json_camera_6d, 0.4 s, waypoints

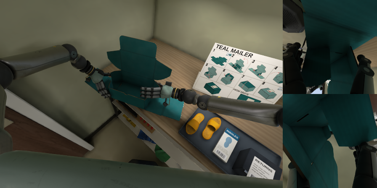R 43 -42 711, -89 -24 39, -45 44 -78, 126, tips 0 -74 145, 23 75 146, 0 76 146, -23 75 146. L -205 -57 794, 56 49 67, 12 -84 53, 126, tips 0 84 139, 23 -82 142, 0 -83 141, -23 -83 141. Base. Head 6 54. Camera 1481, 0 -58 -82
{"right": {"position": [0.043, -0.042, 0.711], "rotation": [-0.020, 0.867, 0.497, -0.454, 0.435, -0.777], "gripper": 0.126, "thumb": [0.000, -0.074, 0.145], "index": [0.023, 0.075, 0.146], "middle": [0.000, 0.076, 0.146], "ring": [-0.023, 0.075, 0.146]}, "left": {"position": [-0.205, -0.057, 0.794], "rotation": [-0.823, 0.214, 0.527, 0.117, -0.843, 0.525], "gripper": 0.126, "thumb": [0.000, 0.084, 0.139], "index": [0.023, -0.082, 0.142], "middle": [0.000, -0.083, 0.141], "ring": [-0.023, -0.083, 0.141]}, "base": [0.000, 0.000, 0.000], "head": [0.100, 0.951]}

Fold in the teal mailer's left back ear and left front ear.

{"right": {"position": [0.043, -0.032, 0.719], "rotation": [-0.006, 0.849, 0.529, -0.465, 0.466, -0.753], "gripper": 0.126, "thumb": [0.000, -0.073, 0.145], "index": [0.023, 0.068, 0.149], "middle": [0.000, 0.076, 0.146], "ring": [-0.023, 0.076, 0.146]}, "left": {"position": [-0.208, -0.055, 0.788], "rotation": [-0.822, 0.201, 0.533, 0.125, -0.849, 0.513], "gripper": 0.106, "thumb": [0.000, 0.056, 0.150], "index": [0.023, -0.063, 0.150], "middle": [0.000, -0.063, 0.150], "ring": [-0.023, -0.065, 0.149]}, "base": [0.000, 0.000, 0.000], "head": [0.098, 0.950]}
